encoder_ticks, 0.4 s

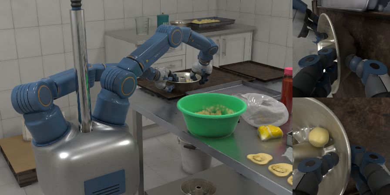R joints 72 38 -7 57 30 59 24, 262 -769 58, 46 -7 -89, -40 -91 -14, 7, tips 0 -15 116, 15 15 119, -15 14 119. L joints -48 105 67 42 -97 23 27, 263 -600 65, 8 -88 -47, -21 44 -87, 8, tips 0 18 116, 15 -14 119, -15 -10 120. Torso joints 93. Camera -1323 494 638, 82 -48 -32, -51 -86 -2
2869,2482,1964,2694,2394,2719,2323,7,0,-15,116,15,15,119,-15,14,119,1501,3237,2813,2528,939,2308,2353,8,0,18,116,15,-14,119,-15,-10,120,93

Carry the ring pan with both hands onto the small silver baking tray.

2865,2468,1959,2682,2388,2742,2337,0,0,-9,114,15,8,119,-15,6,118,1499,3218,2817,2533,955,2324,2346,0,0,-1,104,16,4,110,-15,4,111,93
